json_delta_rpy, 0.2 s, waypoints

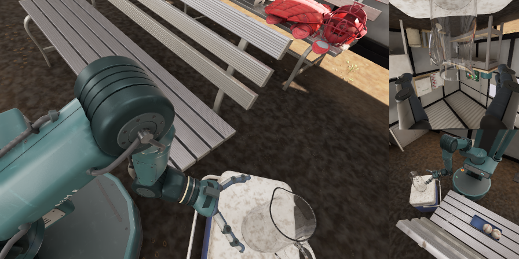R 441 -331 514, 59 -76 -26, 79 61 0, 106, tips 0 -78 113, 10 76 114, -10 77 115. Camera 247 -320 982, 43 40 -81, 76 -64 8

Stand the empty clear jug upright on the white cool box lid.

{"arm": {"position": {"x": -9.5, "y": 12.5, "z": 10.6}, "rotation": {"roll": -0.1, "pitch": 0.0, "yaw": -0.2}, "thumb": {"thumb_x": 0.0, "thumb_y": 0.1, "thumb_z": 0.1}, "index": {"index_x": 0.0, "index_y": 0.1, "index_z": -0.1}, "middle": {"middle_x": 0.0, "middle_y": 0.3, "middle_z": -0.7}}}
